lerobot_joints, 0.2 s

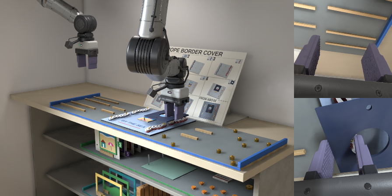R joints -20 6 -28 102 -4 -82 28, 217 -106 54, 0 0 -100, -1 100 0, 35. L joints -4 77 -63 135 26 -61 72, 151 339 197, 0 0 -100, -2 100 0, 67. Torso joints 686. Base. Camera -747 -977 415, 67 71 -22, 72 -69 0
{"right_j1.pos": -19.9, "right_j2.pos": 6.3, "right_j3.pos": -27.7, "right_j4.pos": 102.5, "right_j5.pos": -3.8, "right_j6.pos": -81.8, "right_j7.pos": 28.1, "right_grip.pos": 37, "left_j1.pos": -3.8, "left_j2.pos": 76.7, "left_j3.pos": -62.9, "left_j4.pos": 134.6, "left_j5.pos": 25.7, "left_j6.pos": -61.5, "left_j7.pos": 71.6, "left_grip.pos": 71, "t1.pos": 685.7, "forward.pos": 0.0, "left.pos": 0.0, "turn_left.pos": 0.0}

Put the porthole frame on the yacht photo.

{"right_j1.pos": -17.6, "right_j2.pos": 0.5, "right_j3.pos": -31.2, "right_j4.pos": 98.1, "right_j5.pos": -8.5, "right_j6.pos": -82.4, "right_j7.pos": 30.7, "right_grip.pos": 0, "left_j1.pos": -3.8, "left_j2.pos": 76.7, "left_j3.pos": -62.9, "left_j4.pos": 134.6, "left_j5.pos": 25.7, "left_j6.pos": -61.4, "left_j7.pos": 71.6, "left_grip.pos": 71, "t1.pos": 685.7, "forward.pos": 0.0, "left.pos": -0.1, "turn_left.pos": 0.0}
